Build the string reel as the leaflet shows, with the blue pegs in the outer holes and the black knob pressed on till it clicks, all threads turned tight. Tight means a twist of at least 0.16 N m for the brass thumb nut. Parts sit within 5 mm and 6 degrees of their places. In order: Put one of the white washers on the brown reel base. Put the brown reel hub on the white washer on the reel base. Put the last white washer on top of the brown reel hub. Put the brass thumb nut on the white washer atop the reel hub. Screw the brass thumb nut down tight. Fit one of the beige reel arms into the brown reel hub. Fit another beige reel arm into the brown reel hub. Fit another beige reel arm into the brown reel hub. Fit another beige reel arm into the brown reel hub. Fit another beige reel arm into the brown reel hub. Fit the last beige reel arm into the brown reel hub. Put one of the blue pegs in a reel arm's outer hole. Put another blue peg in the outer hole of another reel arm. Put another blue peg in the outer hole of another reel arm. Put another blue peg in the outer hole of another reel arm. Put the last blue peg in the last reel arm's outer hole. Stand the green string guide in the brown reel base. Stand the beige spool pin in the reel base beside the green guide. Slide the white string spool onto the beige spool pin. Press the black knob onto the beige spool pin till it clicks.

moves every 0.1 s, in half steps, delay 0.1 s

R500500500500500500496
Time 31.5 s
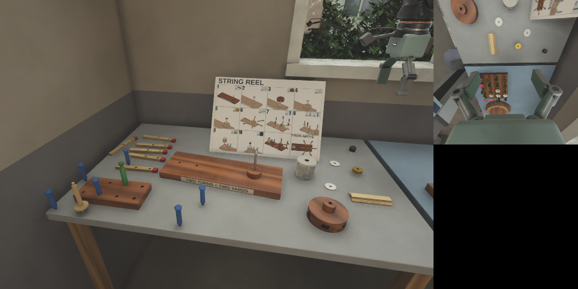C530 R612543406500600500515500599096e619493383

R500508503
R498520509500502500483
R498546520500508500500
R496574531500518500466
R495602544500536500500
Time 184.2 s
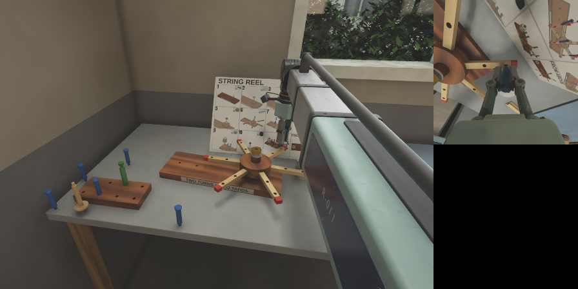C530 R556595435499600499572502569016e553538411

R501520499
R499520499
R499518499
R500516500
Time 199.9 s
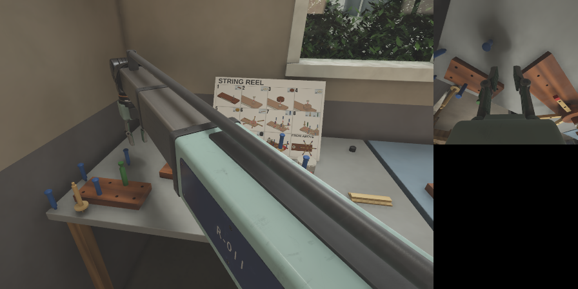C530 R429593431501600500585499553031e441537410

R451508512
hold
hold
hold
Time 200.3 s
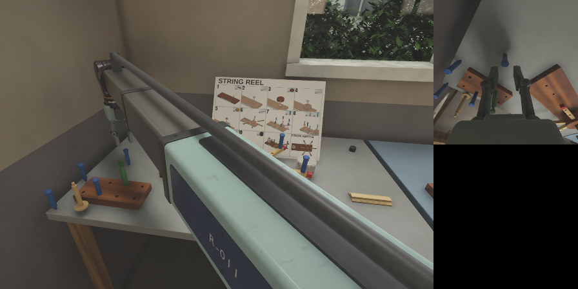C530 R418595434500600500584500554031e431538413

hold
hold
R500500500
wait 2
R500512500
R500528500
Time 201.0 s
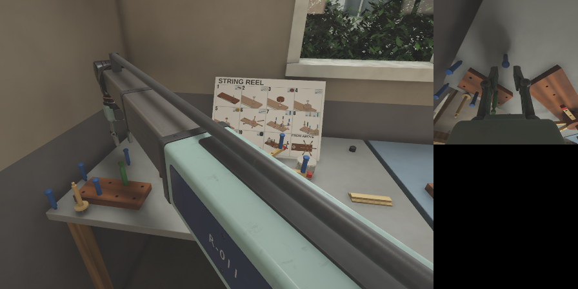C530 R418595434500600500584500554031e431539413

R500554500
R500574500
R500584500
R500582500
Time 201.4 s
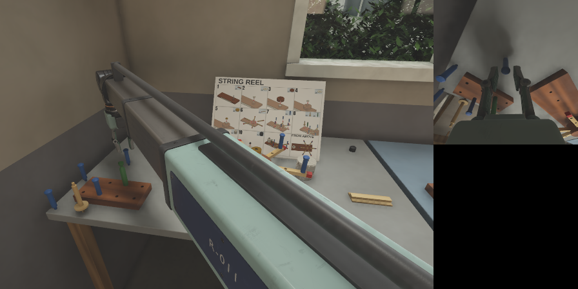C530 R418603434500600500584500554031e431545413

R500564500
R500544500
R500524500
hold
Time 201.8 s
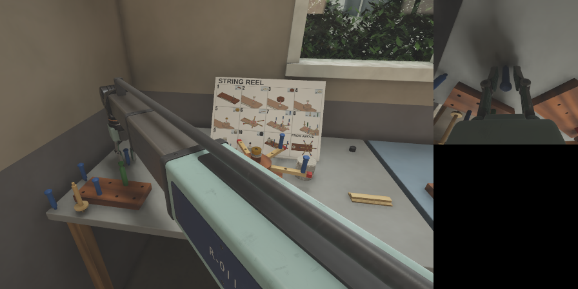C530 R418614434500600500584500554031e431555413

hold
R500502500500500500484
hold
R500500500
hold
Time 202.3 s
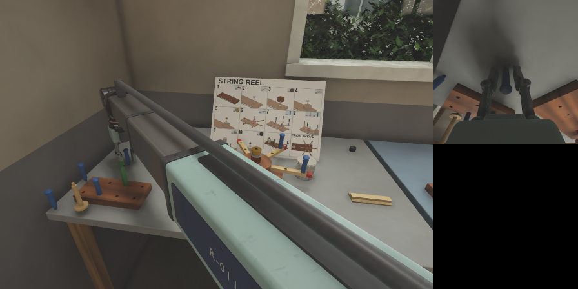C530 R418615434500600500584500554030e431556413

hold
hold
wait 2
R500486500
R503468497
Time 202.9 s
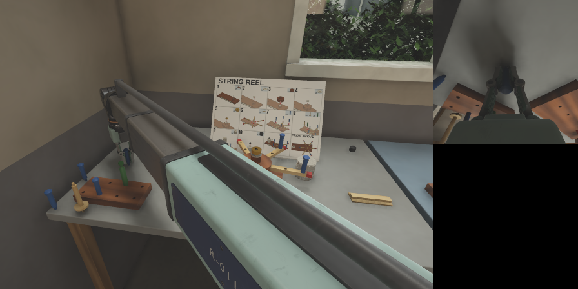C530 R418614434500600500584500554015e431556413

R521444489
R545426474
R580428454500498500500
R610440435500494500500
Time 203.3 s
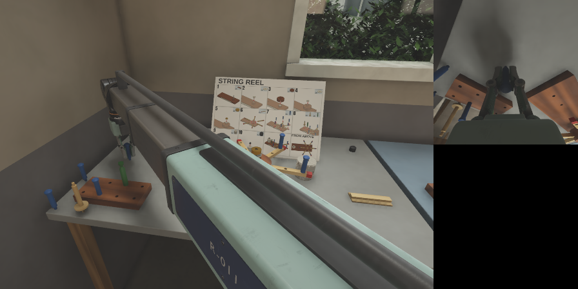C530 R422606432500600500584500554015e434550411

R630458426500492500500
R641470420499490499500
R641478420500490497500
R642482418500488497500
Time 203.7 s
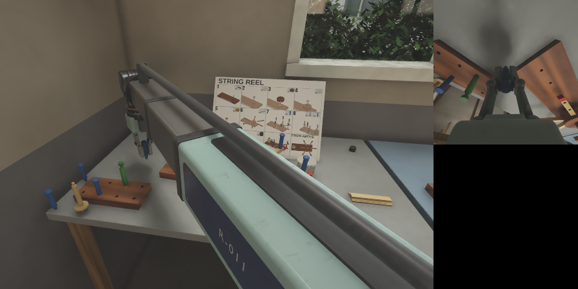C530 R442598420500600500582500558015e452542400

R642484418501488499500
R643484417501488499500
R642484418501490499500
R641486417500490497500
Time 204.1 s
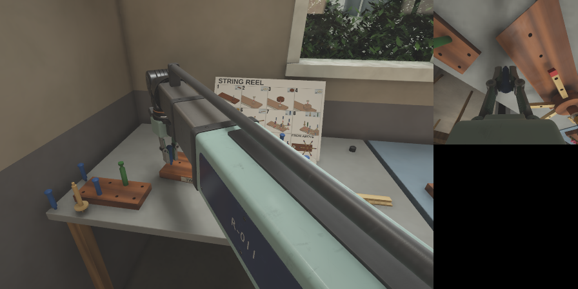C530 R465596407500600501578499563015e473540385

R642486418500490497500
R638486420500492497500
R627486426501494499500
R609488437
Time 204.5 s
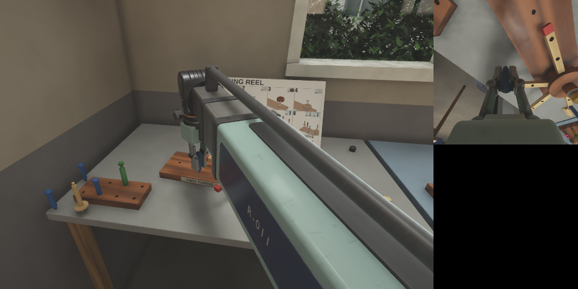C530 R488593394501600502574498567015e493538371

R581492452
R555496469499498499500
R529498483
hold
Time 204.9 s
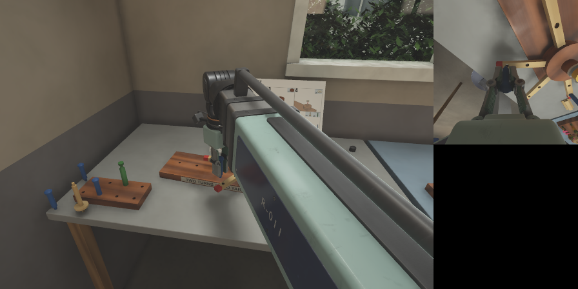C530 R501592386501600502573498568015e506537361

hold
hold
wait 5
R501506501
R503514500
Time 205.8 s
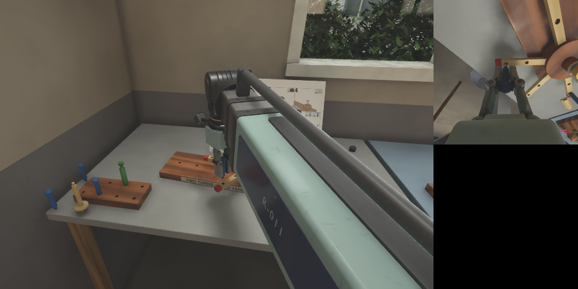C530 R502592385501600501573498568015e507537360

R503520500
R503522500
R503522500
R501522501
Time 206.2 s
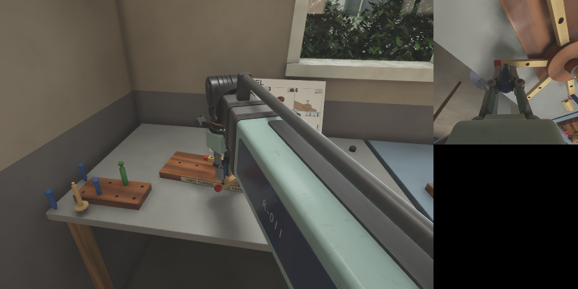C530 R502595385501600501573498568015e507539360

R500520500
R500520500
R500518500
R500516500
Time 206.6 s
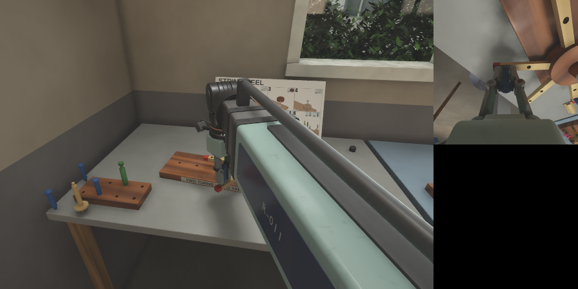C530 R503598385501600501573498568015e508542360

R500510500
R500506500
hold
hold
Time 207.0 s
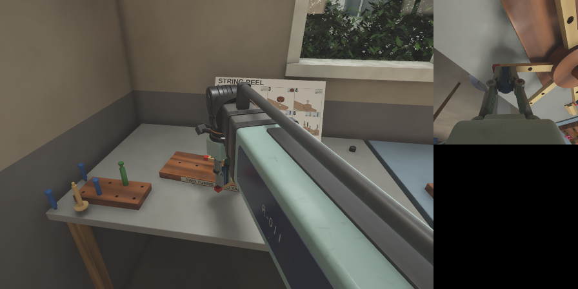C530 R503600385501600501573498568015e508543360

hold
R500500500500500500516
hold
hold
hold
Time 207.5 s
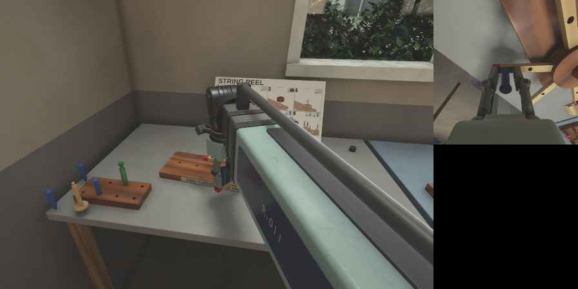C530 R503600385501600501573498568031e508543360

R500498500
R500484500
R500466500
R500430500
R500400500
